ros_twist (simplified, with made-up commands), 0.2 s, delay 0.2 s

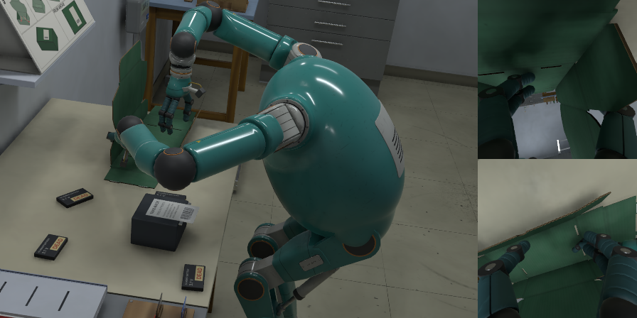R 401 62 112, 1 0 -100, 27 96 1, 84, tips 0 -52 146, 12 48 147, -12 49 147. L 518 110 34, 26 -75 -61, 96 17 21, 72, tips 0 46 146, 12 -42 146, -12 -44 147. Base. Camera -103 1819 972, 15 -87 -46, -97 -23 11

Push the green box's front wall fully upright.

right_twist: {linear: {x: -0.036, y: 0.077, z: -0.045}, angular: {x: -0.02, y: 0.02, z: -0.12}}
right_gripper: {position: 0.079}
right_thumb: {thumb_x: 0.000, thumb_y: -0.005, thumb_z: -0.004}
right_index: {index_x: 0.000, index_y: 0.015, index_z: 0.000}
right_middle: {middle_x: 0.000, middle_y: 0.017, middle_z: 0.000}
left_twist: {linear: {x: 0.000, y: 0.000, z: 0.000}, angular: {x: 0.00, y: 0.00, z: 0.00}}
left_gripper: {position: 0.074}
left_thumb: {thumb_x: 0.000, thumb_y: 0.000, thumb_z: 0.000}
left_index: {index_x: 0.000, index_y: -0.008, index_z: 0.003}
left_middle: {middle_x: 0.000, middle_y: 0.000, middle_z: 0.000}
cmd_vel: {linear: {x: 0.000, y: 0.000}, angular: {z: 0.00}}
